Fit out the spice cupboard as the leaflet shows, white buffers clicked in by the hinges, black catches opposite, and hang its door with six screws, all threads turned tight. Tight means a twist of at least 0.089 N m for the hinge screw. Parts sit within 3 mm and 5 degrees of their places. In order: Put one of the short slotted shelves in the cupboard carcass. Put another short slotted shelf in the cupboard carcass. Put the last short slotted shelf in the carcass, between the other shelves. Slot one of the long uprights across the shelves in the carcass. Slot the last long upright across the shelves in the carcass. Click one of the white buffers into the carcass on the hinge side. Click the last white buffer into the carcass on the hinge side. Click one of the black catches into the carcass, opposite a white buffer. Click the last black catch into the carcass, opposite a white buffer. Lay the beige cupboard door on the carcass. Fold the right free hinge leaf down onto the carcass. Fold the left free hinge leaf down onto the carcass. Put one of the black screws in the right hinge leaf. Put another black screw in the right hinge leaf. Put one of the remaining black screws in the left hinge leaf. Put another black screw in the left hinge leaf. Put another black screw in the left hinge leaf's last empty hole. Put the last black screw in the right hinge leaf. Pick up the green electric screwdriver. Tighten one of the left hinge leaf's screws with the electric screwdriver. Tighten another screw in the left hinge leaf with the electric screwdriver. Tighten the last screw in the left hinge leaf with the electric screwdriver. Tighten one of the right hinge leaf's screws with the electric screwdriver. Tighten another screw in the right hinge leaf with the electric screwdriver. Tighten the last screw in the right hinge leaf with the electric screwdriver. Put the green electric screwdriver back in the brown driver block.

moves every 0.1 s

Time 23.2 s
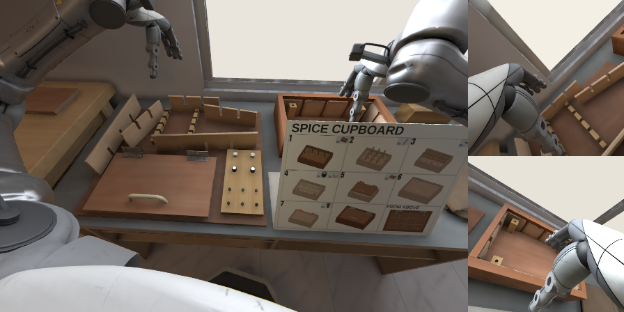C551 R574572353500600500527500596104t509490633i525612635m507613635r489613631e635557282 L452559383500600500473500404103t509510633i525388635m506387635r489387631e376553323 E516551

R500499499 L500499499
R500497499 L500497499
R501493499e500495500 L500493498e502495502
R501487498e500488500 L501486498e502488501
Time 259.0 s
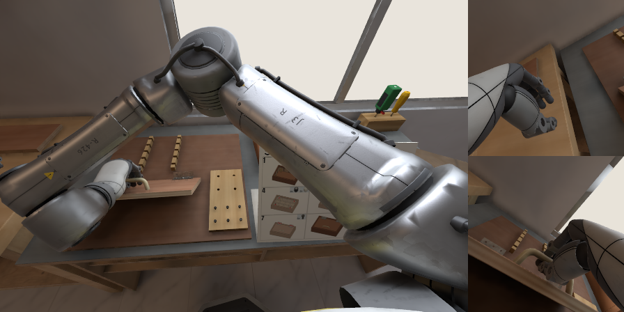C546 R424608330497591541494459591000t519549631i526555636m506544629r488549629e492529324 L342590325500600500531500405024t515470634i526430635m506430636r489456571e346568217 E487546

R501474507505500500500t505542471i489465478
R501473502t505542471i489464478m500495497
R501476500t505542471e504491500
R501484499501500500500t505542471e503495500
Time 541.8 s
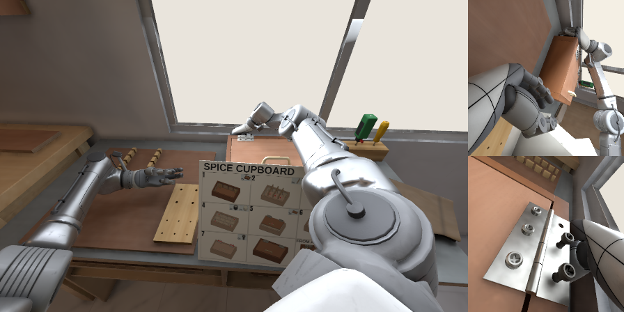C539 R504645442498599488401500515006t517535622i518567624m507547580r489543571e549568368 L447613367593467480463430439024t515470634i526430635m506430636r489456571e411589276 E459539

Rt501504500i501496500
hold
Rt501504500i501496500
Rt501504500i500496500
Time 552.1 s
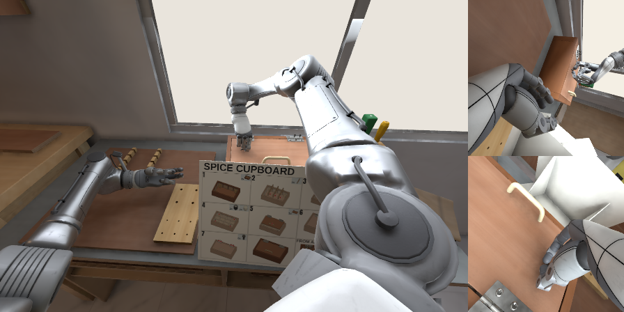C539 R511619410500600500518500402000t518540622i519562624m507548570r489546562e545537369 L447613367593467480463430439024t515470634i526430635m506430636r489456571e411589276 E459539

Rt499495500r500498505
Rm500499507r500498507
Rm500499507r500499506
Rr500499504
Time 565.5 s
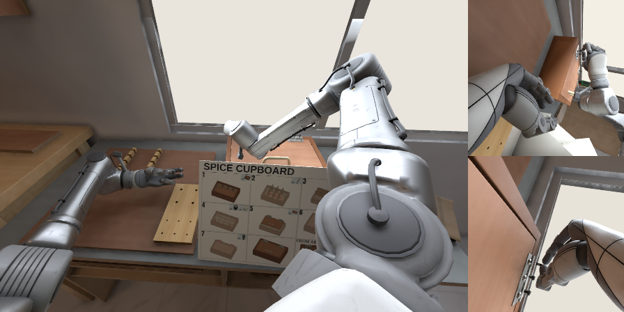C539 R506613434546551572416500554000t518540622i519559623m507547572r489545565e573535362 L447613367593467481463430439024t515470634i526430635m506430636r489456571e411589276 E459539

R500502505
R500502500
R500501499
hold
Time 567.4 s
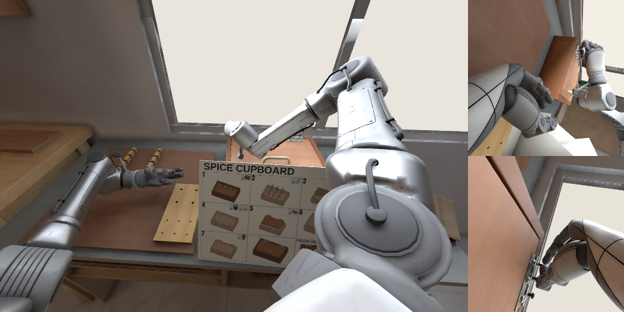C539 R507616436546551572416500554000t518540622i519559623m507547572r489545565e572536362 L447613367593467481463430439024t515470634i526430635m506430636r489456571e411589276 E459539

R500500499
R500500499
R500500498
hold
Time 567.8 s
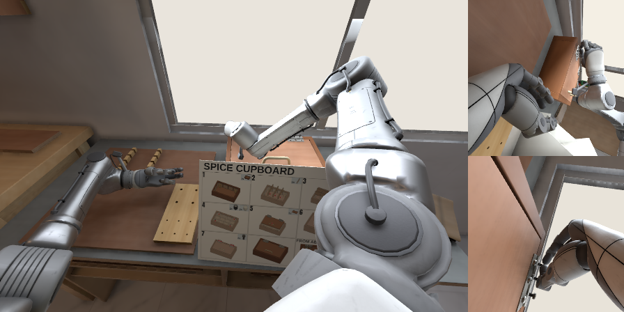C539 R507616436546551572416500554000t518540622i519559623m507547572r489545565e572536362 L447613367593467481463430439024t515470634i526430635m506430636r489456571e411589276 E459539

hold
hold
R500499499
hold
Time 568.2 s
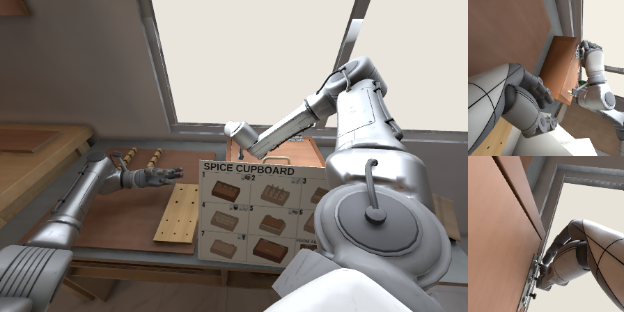C539 R507616436546551572416500554000t518540622i519559623m507547572r489545565e572536362 L447613367593467481463430439024t515470634i526430635m506430636r489456571e411589276 E459539

R499499498
R499499497
hold
R500499497
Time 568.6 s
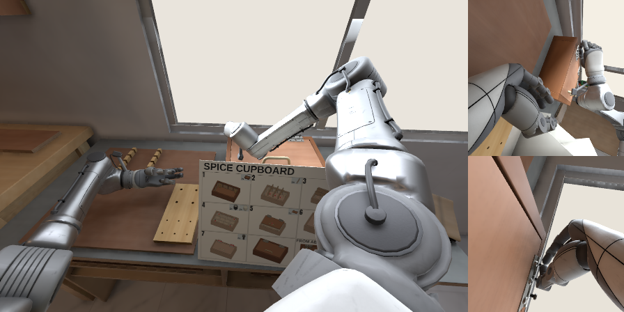C539 R507616436546551572416500554000t518540622i519559623m507547572r489545565e572537362 L447613367593467481463430439024t515470634i526430635m506430636r489456571e411589276 E459539

R499499497
hold
hold
R500499499
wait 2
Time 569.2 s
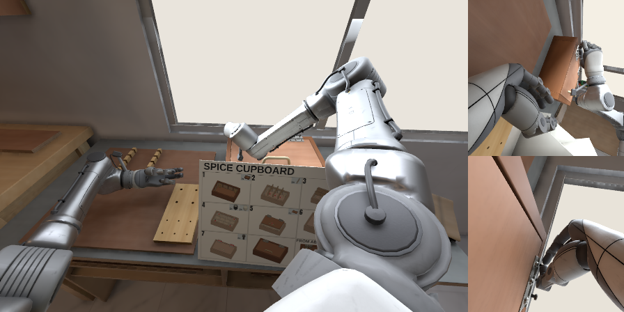C539 R506617435546551573416500554000t518540622i520558623m507547572r489545565e572537363 L447613367593467481463430439024t515470634i526430635m506430636r489456571e411589276 E459539

hold
R500497499
R500496499
R500495499
R500495499t501504498i500498500m500500501
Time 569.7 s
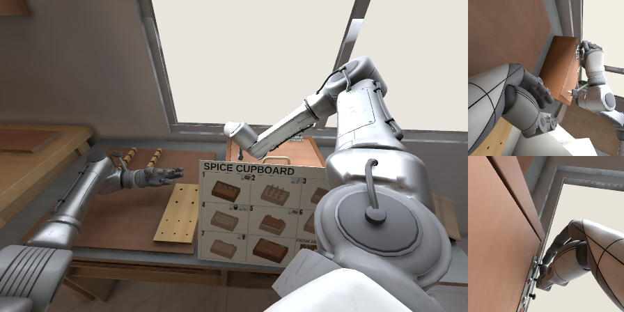C539 R506616435546551573416500554000t518540622i520558623m507547572r489545565e572536362 L447613367593467480463430439024t515470634i526430635m506430636r489456571e411589276 E459539

R500496499t501505498
Rt501504498i500499500m500501500
Rt501503499
hold
Rm500500501
hold
R500498499
R500493499t500501500m500500499
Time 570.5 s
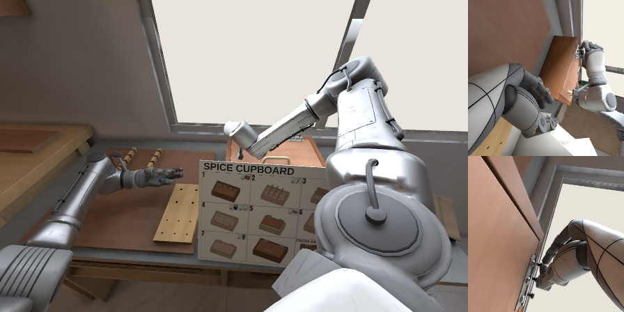C539 R506615435546551572416500554000t518541622i519558623m507547573r489545565e572536362 L447613367593467481463430439024t515470634i526430635m506430636r489456571e411589276 E459539

R500487499t500499500i500501500
R500480498m500501500
R500475498t499494500i499507500m500500502r500499503
R500474498t499494500i499508500r500499505
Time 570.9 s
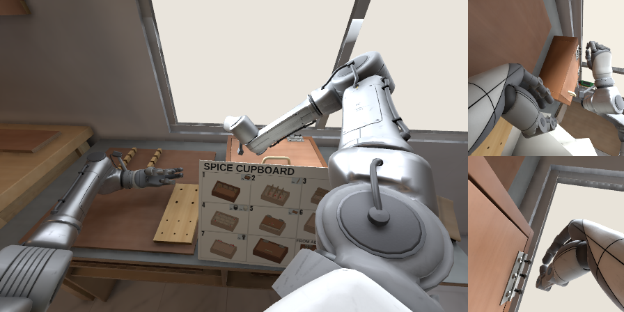C539 R506608435546551573416500554000t518539622i519560623m507548573r489544565e575533360 L447613367593467480463430439024t515470634i526430635m506430636r489456571e411589276 E459539

R500478498m499500502r500499505
R500486499t500498501m499500502e499493499
Rm500500502r500500502
Rm500500502
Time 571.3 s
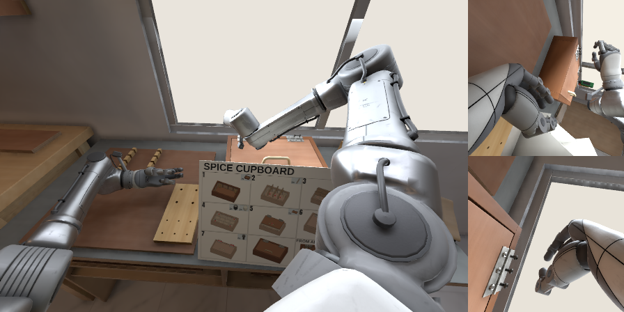C539 R506603435546551573416500554006t517535622i519566623m507548576r489543570e576530359 L447613367593467480463430439024t515470634i526430635m506430636r489456571e411589276 E459539

Rm500500502
Rm500500502
R499499500500500501500m500500502
R499500503499499502500m500500502
R498502508498497503500m500500502
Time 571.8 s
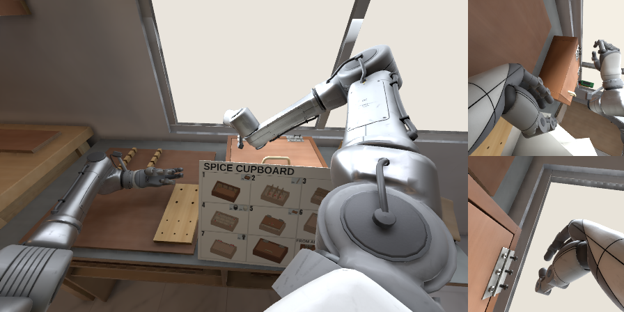C539 R506603436545552572415499553006t517535622i519567623m507547578r489543571e576530359 L447613367593467480463430439024t515470634i526430635m506430636r489456571e411589276 E459539

R498503514496495505500e498501501
R498505518495493506500m500500501e498501501
R499505520493492507500e500500500
R502506520492491508500e500501500
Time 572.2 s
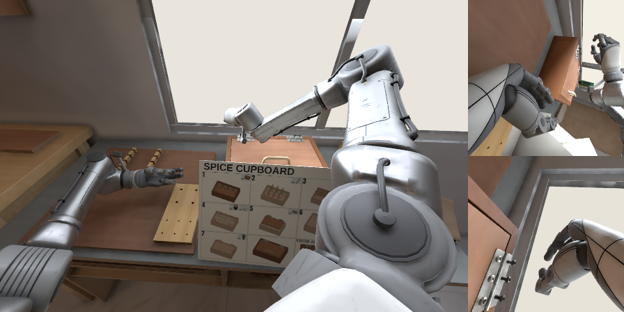C539 R505606444535561572411496546006t517535622i519567623m507547580r489543571e577530359 L447613367593467481463430439024t515470634i526430635m506430636r489456571e411589276 E459539

R505504521490491508500e501501500
R510504519488490507500e501502500
R515504516486490506500e502501499
R520503512485490505500e501503500
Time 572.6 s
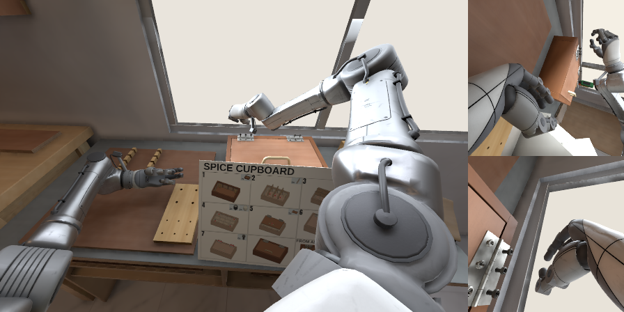C539 R508609452519574564406494535006t517535622i519567623m507547580r489543571e578530358 L447613367593467481463430439024t515470634i526430635m506430636r489456571e411589276 E459539

R525500508484491503500e500503501
R530500502483493502500
R534498498482495501500
R535496494482496500500e499502501
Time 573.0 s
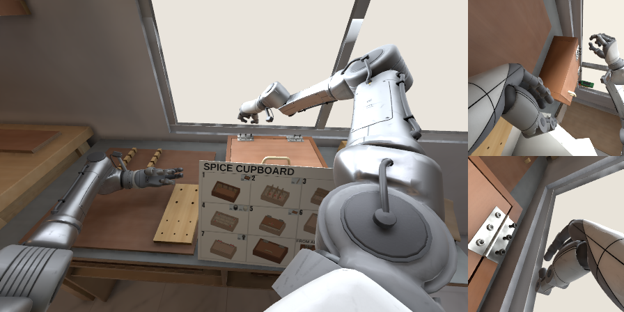C539 R519611453511588546403498526006t517535622i519567623m507547580r489543571e580530357 L447613367593467481463430439024t515470634i526430635m506430636r489456571e411589276 E459539

R534494492483497499500e498503502
R532494490484498498500e497503502
R528493489486499498500e496503503
R522493490489499498500
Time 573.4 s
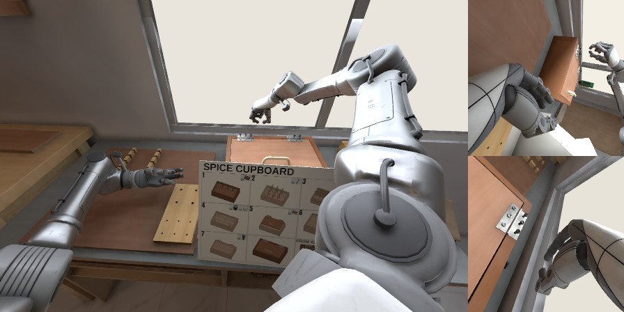C539 R533609449511596526403505522006t517535622i519567623m507547580r489543571e581530357 L447613367593467480463430439024t515470634i526430635m506430636r489456571e411589276 E459539

R516494492492500498500
R509496494
hold
R500498497499500500500
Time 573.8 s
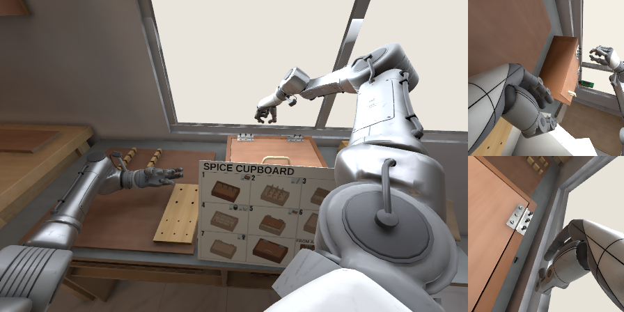C539 R538608447513597519403508521006t517535622i519567623m507547580r489543571e581529357 L447613367593467481463430439024t515470634i526430635m506430636r489456571e411589276 E459539

hold
hold
R500508503t500498500i500502500
R500518507t499495500i499505500e489521510
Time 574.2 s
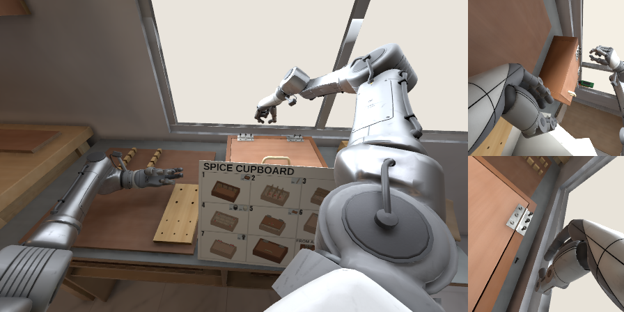C539 R538609448512598518403508521006t517535622i519567623m507547580r489543571e580530358 L447613367593467480463430439024t515470634i526430635m506430636r489456571e411589276 E459539

R500524508t499492500i499508500e489525510
R500524506t498490500i498510500
R500524502t498489500i498511500
R500526499t498489502i499510502
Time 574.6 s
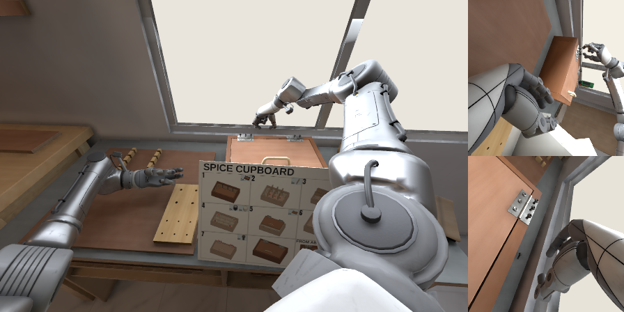C539 R537620450512598518403508521023t515524622i517578624m507547580r489543571e577539360 L447613367593467481463430439024t515470634i526430635m506430636r489456571e411589276 E459539

R500528498t499493502
R500529498
R500527498
R500521498
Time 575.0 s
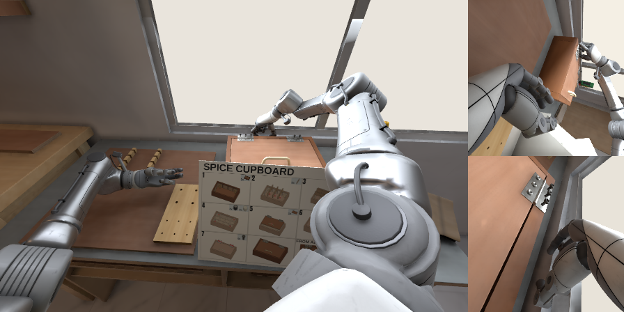C539 R537632451512598518403508521033t514517624i516585626m507547580r489543571e575546362 L447613367593467481463430439024t515470634i526430635m506430636r489456571e411589276 E459539

R500511498
hold
R500498498501500500500
hold
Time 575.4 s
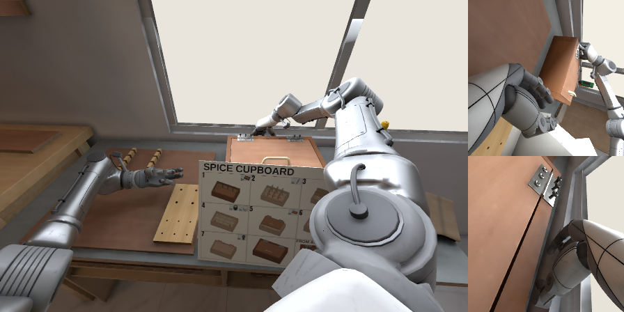C539 R538635451512597518403508521033t514517624i516585626m507547580r489543571e575548362 L447613367593467480463430439024t515470634i526430635m506430636r489456571e411589276 E459539

hold
hold
R501498499t499496503i500504503
R503498498t498493506i500507507
R504498498t498490509i500509509
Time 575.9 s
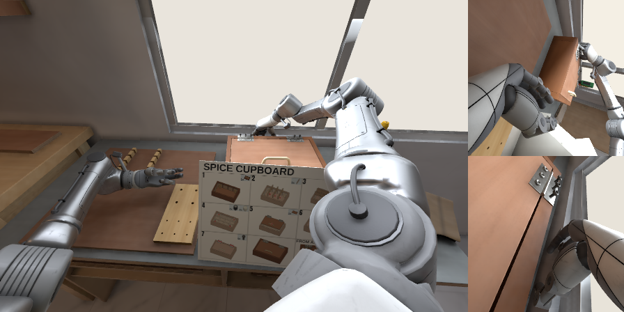C539 R538635451512597519403508521041t513512629i516591631m507547580r489543571e575548362 L447613367593467480463430439024t515470634i526430635m506430636r489456571e411589276 E459539

R504498498t498490506i500510506
R504498498t498491503i500510503
R504499498t498490501i500510501
R504499498t498490500i500509500
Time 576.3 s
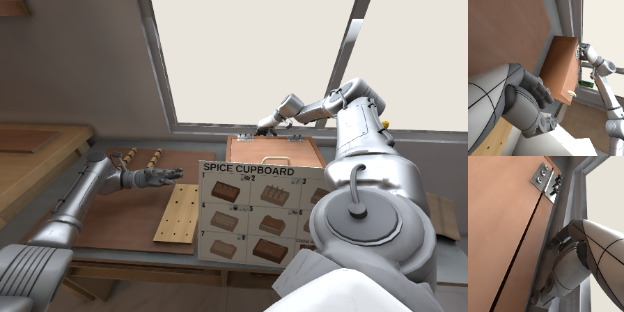C539 R540635451512597519403508521061t510499634i516605636m507547580r489543571e576548362 L447613367593467480463430439024t515470634i526430635m506430636r489456571e411589276 E459539

R504499498
R504498498
R504498498
R503498498t500499500
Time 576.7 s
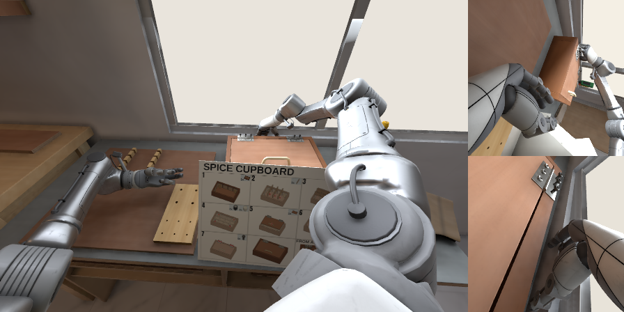C539 R542635451512597519403508521067t509494634i516608635m507547580r489543571e576548361 L447613367593467480463430439024t515470634i526430635m506430636r489456571e411589276 E459539

R503498498
R503498498
R503498498
hold
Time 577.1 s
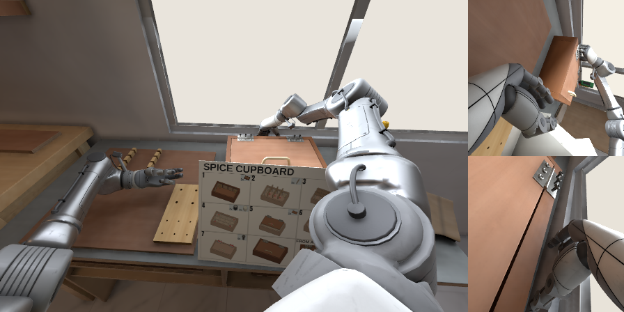C539 R543635451512597519403508521068t509493634i516608635m507547580r489543571e577548361 L447613367593467481463430439024t515470634i526430635m506430636r489456571e411589276 E459539

hold
hold
R500504494499497499500
R500509490498495498500
R500511492499496498500
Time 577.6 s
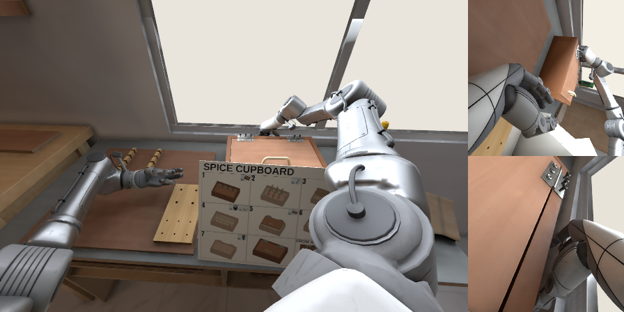C539 R543638449513598518402510517068t509493634i516608635m507547580r489543571e577549361 L447613367593467481463430439024t515470634i526430635m506430636r489456571e411589276 E459539

R500510496
R500507498
R500503498
hold
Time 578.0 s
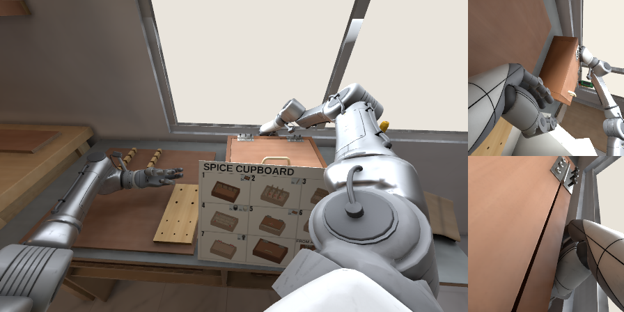C539 R543641448514597518402511516068t509493634i516608635m507547580r489543571e576551362 L447613367593467481463430439024t515470634i526430635m506430636r489456571e411589276 E459539

hold
R500498497498500500500
R500498496497500500500
R501499496495500501500
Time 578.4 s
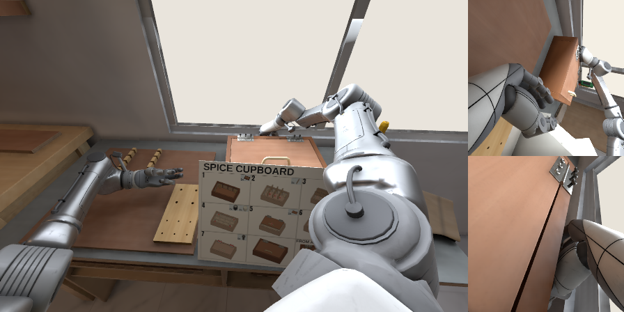C539 R543641448513598515402511516068t509493634i516608635m507547580r489543571e575552362 L447613367593467481463430439024t515470634i526430635m506430636r489456571e411589276 E459539

R502498495493499501500
R502498494491499501500
R501498494491499501500
R499499493493499501500
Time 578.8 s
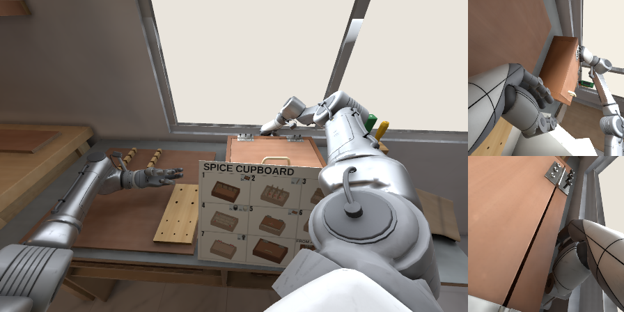C539 R544641446511599503401511513068t509493634i516608635m507547580r489543571e571557364 L447613367593467481463430439024t515470634i526430635m506430636r489456571e411589276 E459539

R497499493494499501500
R496498493495500500500
R495498493496500500500
hold
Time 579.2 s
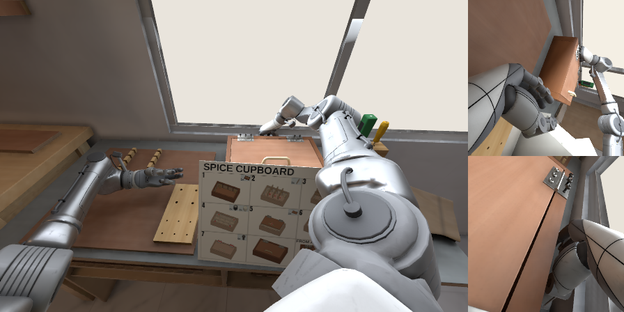C539 R542641444511599497401511512068t509493634i516608635m507547580r489543571e568560365 L447613367593467481463430439024t515470634i526430635m506430636r489456571e411589276 E459539

hold
hold
hold
hold
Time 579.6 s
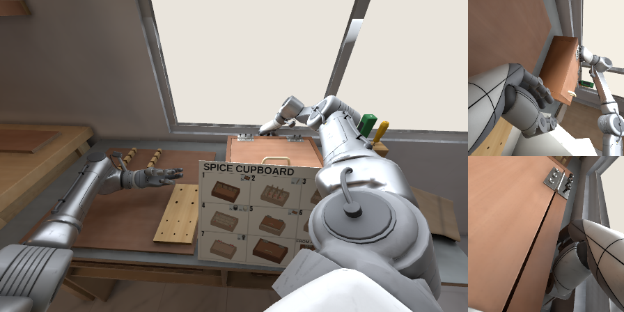C539 R542641444511599497401511512068t509493634i516608635m507547580r489543571e567560365 L447613367593467481463430439024t515470634i526430635m506430636r489456571e411589276 E459539

R499498496
hold
hold
hold
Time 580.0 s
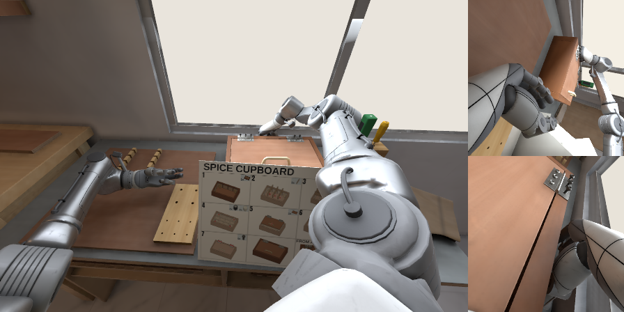C539 R542641444511599497401511512068t509493634i516608635m507547580r489543571e568559365 L447613367593467480463430439024t515470634i526430635m506430636r489456571e411589276 E459539

hold
hold
hold
hold
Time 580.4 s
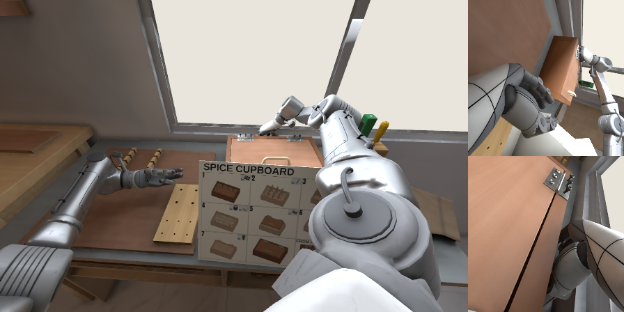C539 R542641444511599497401511512068t509493634i516608635m507547580r489543571e568559365 L447613367593467480463430439024t515470634i526430635m506430636r489456571e411589276 E459539

R501490498t500502500i500497500
R501482499t501505500i500494500
R501476500t501508500i500491500
R500476501t502510500i500490500
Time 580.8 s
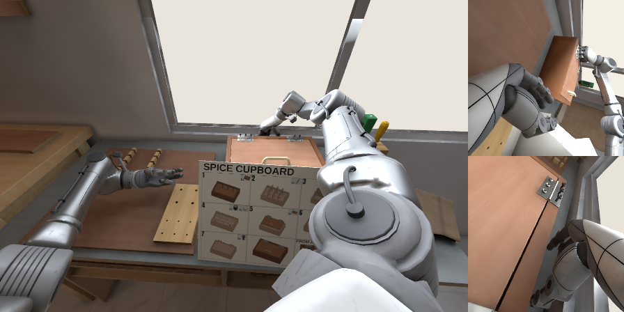C539 R542634445511599497401511512057t510500634i516600635m507547580r489543571e569556364 L447613367593467480463430439024t515470634i526430635m506430636r489456571e411589276 E459539

R498475503500501501500t502510498i500490497
R495477504t502510495i500489493
R489481504502502501500t502510492i500490490
R484486504503503502500t502510490i500490491
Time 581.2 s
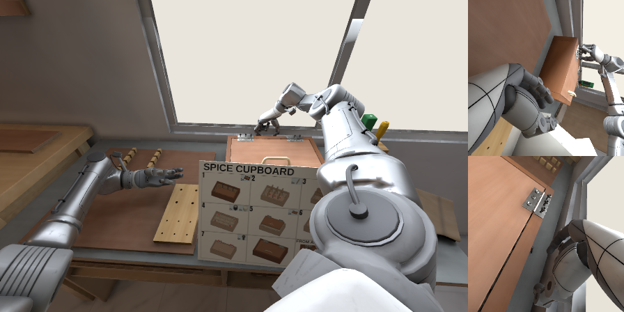C539 R539627447509600498401510514036t513514628i516585627m507547580r489543571e567553365 L447613367593467481463430439024t515470634i526430635m506430636r489456571e411589276 E459539

R482490503504503503500t503510493i501491495
R482495502504503503500t502510496i501490498
R482497501504504503500i501490500
R481497502504504504500t501505500i501489500
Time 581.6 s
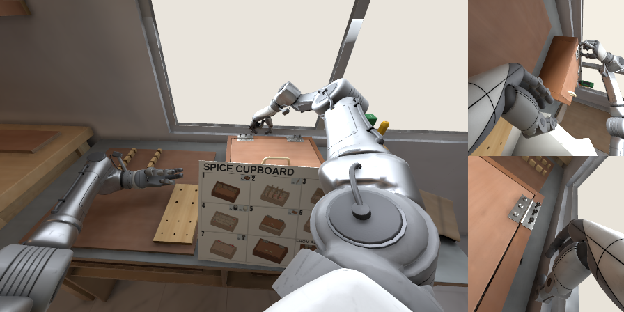C539 R532625449505600503402504520019t515525622i517573624m507547580r489543571e568549365 L447613367593467480463430439024t515470634i526430635m506430636r489456571e411589276 E459539

R482497502504504504500i501495500e497496500
R484498501504503503500t501504500i501495500e496497501
R490497500t501506500e496501501
hold
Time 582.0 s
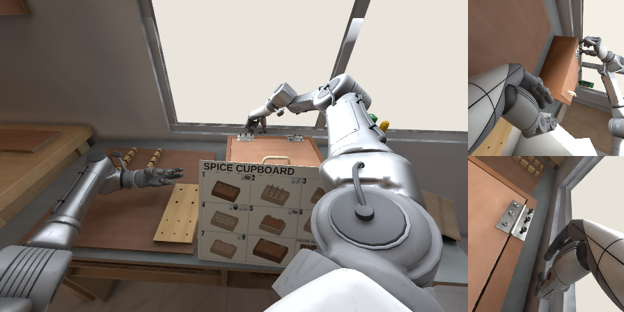C539 R526624451502600507403500523011t516530622i519567624m507547580r489543571e569546365 L447613367592467481463430439024t515470634i526430635m506430636r489456571e411589276 E459539

Rt501505500
R500499497t500502499i500498499
Rt501507498i501493497m500500498r500500498
Rt500502500i499500500m500500501r500500501
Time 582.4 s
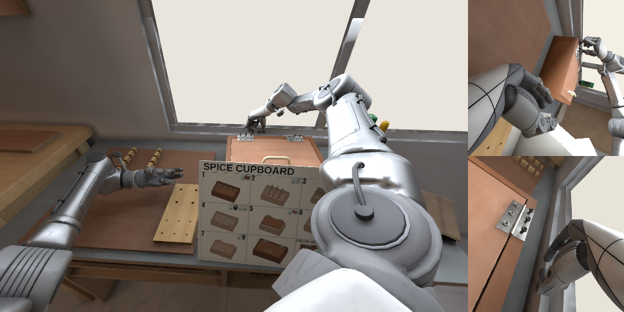C539 R526624451502600507403500523003t517535621i519563622m507547579r489543570e569546364 L447613367593467481463430439024t515470634i526430635m506430636r489456571e411589276 E459539

R498498499500501500500t500504499i500497499m500500499r500500499
R493498502496505501500t500499501i499504501m500500501r500500501
R487497506492508503500
R484496508491509503500
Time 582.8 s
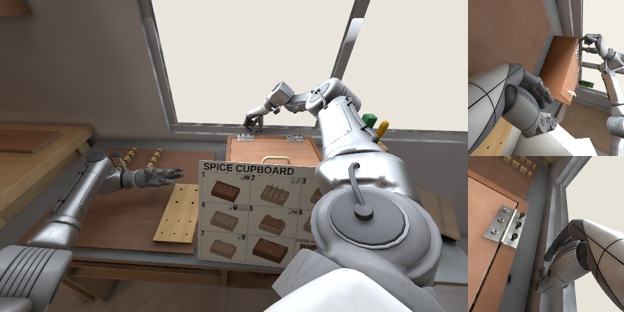C539 R523624453499600499405500530005t517536622i518566623m507547580r489543571e564549366 L447613367593467481463430439024t515470634i526430635m506430636r489456571e410589276 E459539

R485497507492509502500i500501501
R490497502
R496497498499502501500
R500497496
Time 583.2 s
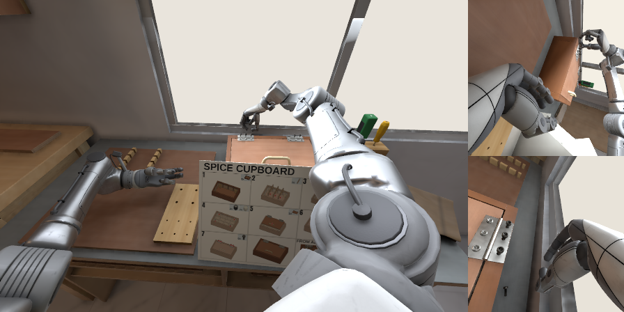C539 R519623455497600494407500536005t517536622i519567624m507547580r489543571e557555368 L447613367593467480463430439024t515470634i526430635m506430636r489456571e411589276 E459539

hold
hold
hold
R505502489500497501500t499496500i499503500
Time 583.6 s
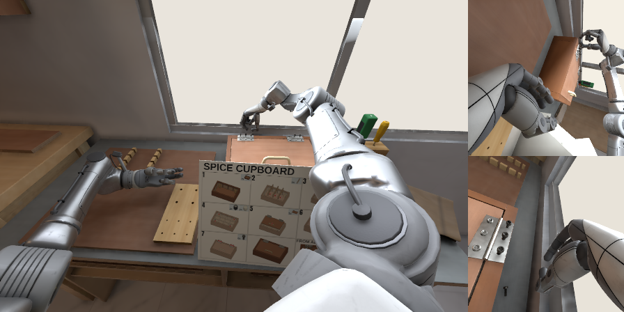C539 R519623454497600494407500536005t517535622i519567624m507547580r489543571e557555368 L447613367593467481463430439024t515470634i526430635m506430636r489456571e411589276 E459539

R511505481500493502500t499493500i499507499
R515507477500491503500t499493500
R514509478500491504500
R510514483500494503500
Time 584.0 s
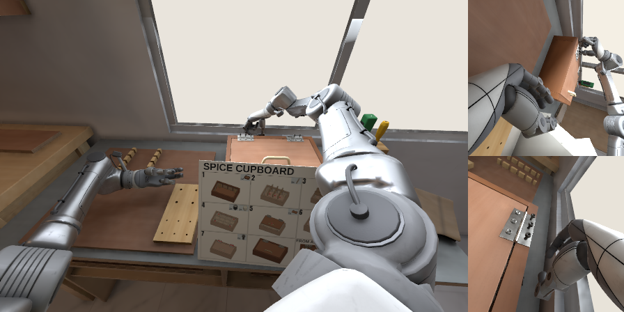C539 R525627447494600494403495525016t516528622i518573623m507547580r489543571e565553366 L447613367593467480463430439024t515470634i526430635m506430636r489456571e410589276 E459539

R506519488500497501500
R501525492
R500528494500499500500
R500527495
